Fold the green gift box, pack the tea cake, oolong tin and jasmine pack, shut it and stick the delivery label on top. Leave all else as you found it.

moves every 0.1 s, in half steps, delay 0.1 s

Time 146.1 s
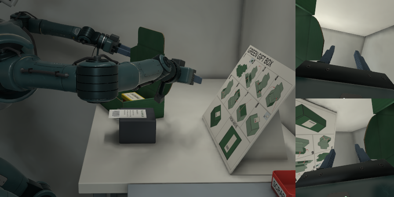C518 R539580562552534578417500555062e478555451 L492581657594534494506500600062e367554676

R476500514 L496500472
R468500504500494500500 L486498471500506500500
R456500507500486500500 L478500462500514500500
R448498514500478500500 L479498452500522500500
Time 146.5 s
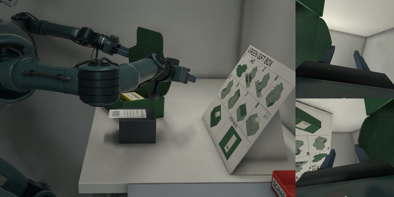C518 R534580563550534579416500554060e477555450 L490581652594534492508500600060e365553676

R450496522500474500500 L487496445500526500500
R459496521500474500500 L493498451499528503500
R469496515500478500500 L495496464501524502500e510464494
R482492513500482500500 L499490478502518499500e501512502
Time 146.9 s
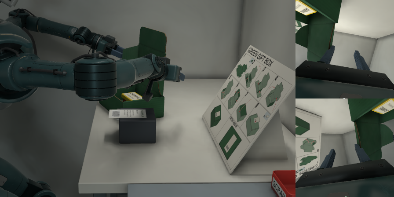C518 R524580567535534587407500537062e477550450 L487581642590535475527500596061e366546675

R486494515500484500500 L501494481500516500500e501540506
R487494514500484500500 L502494483499516498500
R488494511500482500500 L502494480499518498500
R487496517500476500500 L505496476500524500500
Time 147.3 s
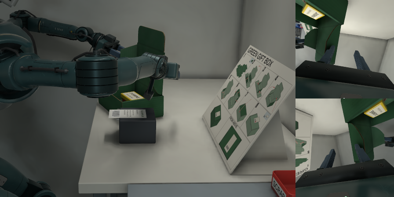C518 R521578569524535591403500526062e478554451 L487579638587535465538500593061e366554676

R484498528500468500500 L511496471500532500500
R484500532502464499500 L514498469499538498500
R484498532503462501500 L516498468499538498500
R487498533501462502500 L519496469499538498500
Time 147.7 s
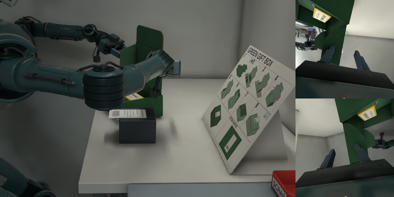C518 R518578575502535594400500502062e482562457 L489579632576535445559500581061e374561675

R488498535500462500497 L522496469497538499497
R487500537501462497500 L522498469500538500500
R487502537501464497487 L520502466502536499490
R481500536502468499500 L519502464501532497500
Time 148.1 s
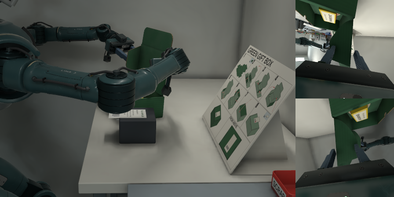C518 R515578582476534591404501474055e488566471 L493579625557534425579499561055e389565672

R479502535500472500486 L515502466502528499486
R480502534499480498500 L514500469502520499500
R483502531499488498480 L515498470500510500480
R478500533 L513502463
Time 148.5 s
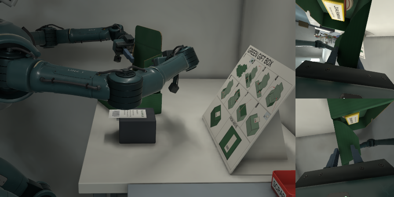C518 R513578587461534586409502458033e490567480 L496578621545533417588498547036e397566669

R473500538500494500478 L512508456502506503490
R473502541 L514514455505506504480
R473502538 L514514455
L509514456
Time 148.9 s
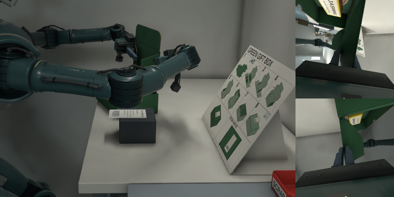C518 R514578588461535585409502458006e491566481 L498577621547530417588497548022e398567668

R471500537501494502500
hold
hold
hold
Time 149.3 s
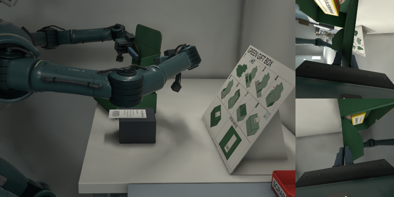C518 R514578588461535585409502458006e491566482 L498577621545530416588498547016e398567668

R487500514500498500505 L508508474504502502500
R503500494500500500504 L504502491500500500500
R512500481500510500500
R513500474501518502500 L505502497
